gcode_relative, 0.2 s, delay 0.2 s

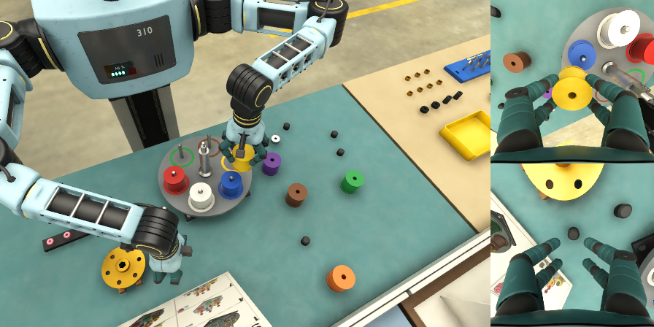R 544 -85 58, 0 0 -100, -87 50 0, 33, tips 19 -25 131, 19 24 131, -19 24 131, -19 -24 131. L 401 164 177, 2 0 -100, -58 -81 -1, 36, tips 20 26 129, 19 -27 130, -19 -26 130, -19 26 130. Base. Camera 751 -51 783, -45 29 -84, 44 89 7

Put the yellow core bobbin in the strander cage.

T1 G91 G1 X0.0 Y0.0 Z0.0 A0.0 B0.0 C0.0 S32.8
T2 G91 G1 X-7.4 Y0.0 Z-4.3 A-0.1 B0.3 C-0.2 S21.6
